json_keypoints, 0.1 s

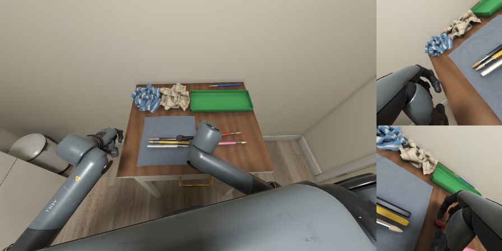R 424 -148 845, 0 0 -100, 92 -40 0, 11, tips 18 27 108, 26 65 109, 6 44 75, -13 41 66. L 456 209 861, 0 1 -100, -98 18 0, 12, tips 18 -27 107, 26 -66 109, 6 -44 75, -13 -40 66. Base. Head -13 56. Camera 119 -16 1438, 54 -12 -83, -22 -98 0
{"right": {"points": [424.6, -147.8, 964.7, 410.2, -141.8, 844.7, 438.5, -154.1, 844.7], "thumb": [17.5, 27.2, 107.6], "index": [25.6, 65.4, 109.4], "middle": [5.6, 43.6, 74.7], "ring": [-13.1, 40.5, 66.4]}, "left": {"points": [456.5, 208.5, 981.1, 440.7, 212.2, 861.2, 471.8, 206.4, 861.1], "thumb": [17.6, -26.8, 107.2], "index": [25.7, -66.2, 108.9], "middle": [5.6, -43.7, 74.8], "ring": [-13.1, -39.9, 66.1]}, "base": [0.0, 0.0, 0.000], "head": [-0.223, 0.985]}

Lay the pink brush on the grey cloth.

{"right": {"points": [411.7, -184.4, 963.9, 397.1, -179.2, 843.9, 425.5, -191.2, 843.9], "thumb": [17.6, 27.1, 107.6], "index": [25.9, 65.5, 109.4], "middle": [5.6, 43.6, 74.8], "ring": [-13.2, 40.8, 66.0]}, "left": {"points": [456.5, 208.7, 981.1, 440.6, 212.4, 861.2, 471.9, 206.6, 861.1], "index": [25.9, -66.3, 108.9], "middle": [5.6, -43.7, 74.9], "ring": [-13.3, -39.9, 66.2]}, "base": [0.1, 0.0, 0.000]}
